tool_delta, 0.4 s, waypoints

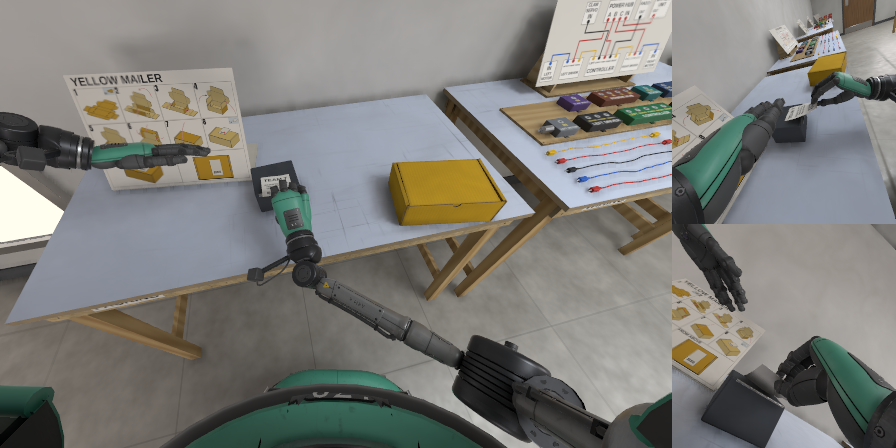R -135 436 413, -29 42 86, -14 -91 39, 0, tips 16 42 124, 21 53 124, 4 51 126, -12 46 121, -28 50 109. L -350 386 382, 39 92 -9, -70 22 -68, 30, tips 56 -104 74, 27 -144 97, 5 -153 102, -17 -141 102, -40 -123 85. Base. Head 1 48. Camera 1326, 0 80 60, 100 0 0

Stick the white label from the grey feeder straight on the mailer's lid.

R499536457500500500500t500513495i499493497m501493496r500500500l500500500 L501500500500500500499t500500500i500501500m500500500r500497496l500500500
